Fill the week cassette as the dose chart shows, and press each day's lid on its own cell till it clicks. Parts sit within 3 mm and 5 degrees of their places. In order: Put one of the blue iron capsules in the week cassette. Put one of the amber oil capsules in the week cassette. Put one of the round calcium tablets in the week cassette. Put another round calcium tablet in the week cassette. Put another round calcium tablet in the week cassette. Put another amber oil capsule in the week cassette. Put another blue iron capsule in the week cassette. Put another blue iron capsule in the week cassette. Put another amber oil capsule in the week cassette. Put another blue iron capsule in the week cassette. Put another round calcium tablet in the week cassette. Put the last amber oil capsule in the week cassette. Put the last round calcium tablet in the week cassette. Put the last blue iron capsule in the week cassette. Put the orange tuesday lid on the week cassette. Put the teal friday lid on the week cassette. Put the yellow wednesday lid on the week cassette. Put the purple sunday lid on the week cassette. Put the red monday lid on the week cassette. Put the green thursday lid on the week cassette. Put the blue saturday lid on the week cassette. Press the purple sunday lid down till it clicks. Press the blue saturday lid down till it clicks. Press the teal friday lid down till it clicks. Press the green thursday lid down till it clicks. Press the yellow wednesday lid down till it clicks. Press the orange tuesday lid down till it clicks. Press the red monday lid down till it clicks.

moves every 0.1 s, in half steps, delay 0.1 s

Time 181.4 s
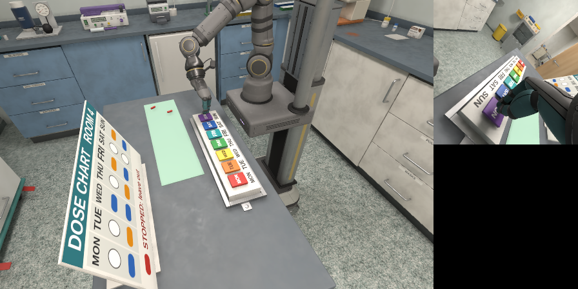C542 R488618427500600500532500405000t512533604i518540605m504540604e537534484

Rt501505499
R500500500
Rt501505498
R500510500
R500530500
R500542500t500504499
R499544502
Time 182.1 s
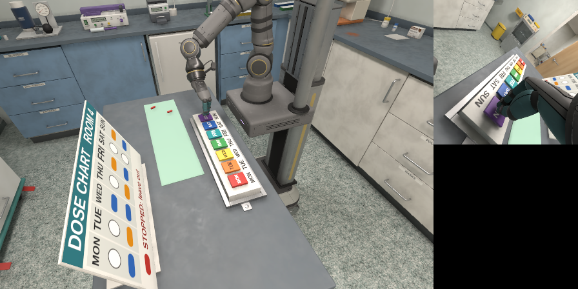C542 R488620427500600500531500405000t512533604i518540605m504540604e537534485

R499536502t501509496i500497498m500498499
R498536499t503521490i499488494m500493497
R500522497t505531481i498480488m501489494
R495502497500500500500t506532481i498479487m501490494
Rt507532481
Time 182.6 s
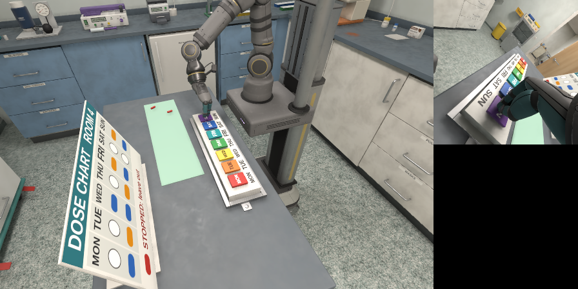C542 R489621427500600500531500405000t510537602i517538604m503538603e534534485

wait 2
Ri498482489
hold
R499492502t506526484i499484490m500491495
R500482497t504519489i499489494m500494497
R508474479t502512494i500494497m499497499
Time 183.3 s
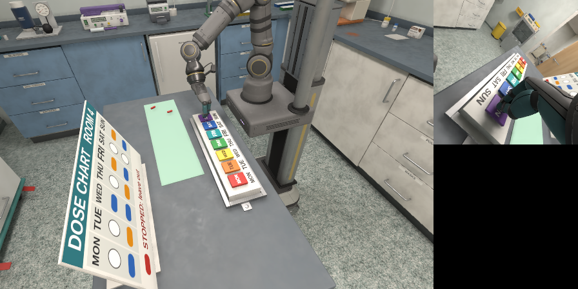C542 R488621427499600500531500405000t511540602i517537603m504540604e535535485

R514474456t501504498i502499500m499499500
R520488436t500496500i502504501m500502501
R522506430500500497500
R518524447m500501501
R509536470
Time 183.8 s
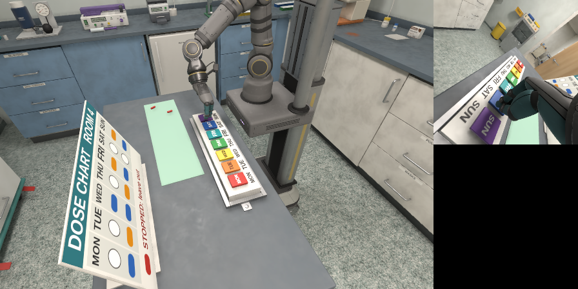C542 R491618419500600501531501405000t511538602i520539604m503542605e535535484

R502538490
R501534498
R500532503
R499530504t501505499i500501501m500501502
R499510504t503518493i498492496m500497499
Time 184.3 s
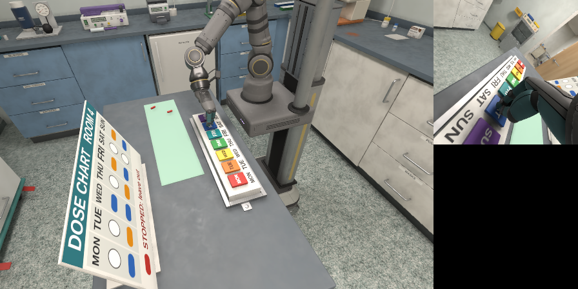C542 R492621414500600499531500405000t510535602i519537604m503539603e530535484

R499486502t505529484i498485491m501492496
R503474482t506530482i498482489m501492495
R511466456t507528483i500483489
R520480436m500489493
R522502430
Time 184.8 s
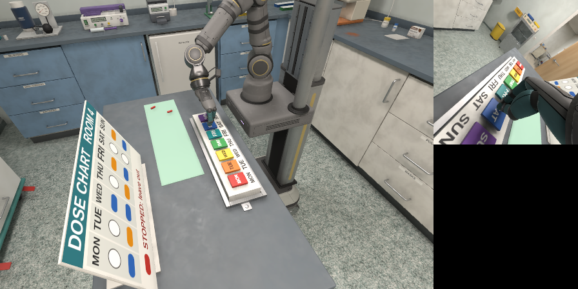C542 R493619412500600500531500405000t510540601i517536603m505542605e532535484

R516524445t507528483i498483489m500488493
R509536470
R502538490t506525484i499485491m500490494
R500534500t504518490i500490495m501492497
R500532503t504516491i500491495m500494498
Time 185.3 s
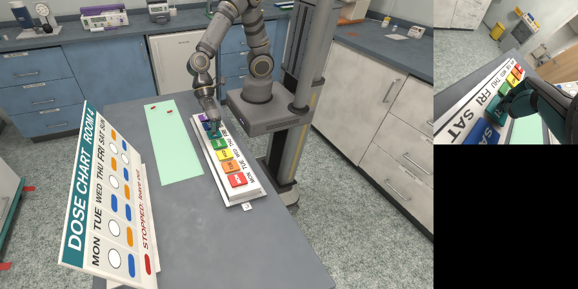C542 R496621402500600500531500405000t511542601i517535603m503540603e525537482

R499530504t506526482i499483489m500490495
R496508502t507526483m502491496
R497486500
R505472482t507526483i498484489m501490495
R514466459i498484490
